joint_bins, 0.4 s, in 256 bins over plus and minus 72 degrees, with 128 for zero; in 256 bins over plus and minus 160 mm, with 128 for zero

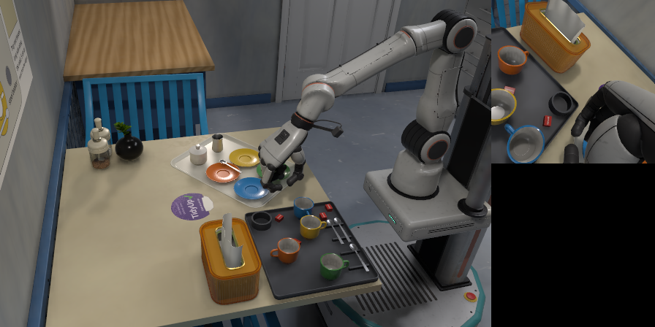R joints -5 -3 118 -6 43 -22, 553 71 829, -15 -4 -99, 97 20 -16, 4, tips 24 48 155, 25 86 157, 9 62 105, -14 57 94, -31 55 84. Torso joints 299. Base. Camera 950 1082 1655, -22 -79 -57, -97 25 3

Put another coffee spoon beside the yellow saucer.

102 122 133 99 134 184 7 128 128 128 128 128 128 128 128 128 128 128 128 128 128 128 128 128 128 128
